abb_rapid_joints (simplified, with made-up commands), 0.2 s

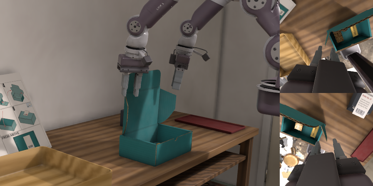R joints -19 38 6 93 2 33 -15, 515 -30 235, 15 7 -99, 53 -84 2, 43. L joints 11 31 19 84 9 39 -58, 527 263 243, 14 -7 -99, -64 -77 -3, 30. Torso joints 775. Base. Camera -266 1416 503, 54 -82 -18, -83 -55 5
T_ROB_R: MoveAbsJ [-18.7,38.3,6.5,92.6,2.1,33.3,-15.4], v10, fine, tool0;
T_ROB_R: g_MoveTo 43.4;
T_ROB_L: MoveAbsJ [11.4,31.1,18.9,84.4,8.5,38.9,-57.7], v10, fine, tool0;
T_ROB_L: g_MoveTo 29.9;
Set_torso [775.5];
Set_base [0.0,0.0,0.0];

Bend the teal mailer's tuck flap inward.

T_ROB_R: MoveAbsJ [-16.5,38.4,5.7,90.8,4.8,33.9,-0.8], v150, fine, tool0;
T_ROB_R: g_MoveTo 55.4;
T_ROB_L: MoveAbsJ [8.9,25.2,17.7,87.6,5.0,39.6,-39.2], v300, fine, tool0;
T_ROB_L: g_MoveTo 25.9;
Set_base [0.0,-0.2,0.0];
